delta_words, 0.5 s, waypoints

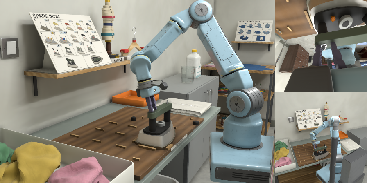R 57 332 1161, 23 96 -14, 48 1 88, 24. Base. Camera 513, 0 22 98, 100 0 0

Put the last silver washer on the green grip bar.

R left 28 up 8 near 62 tipaway 0
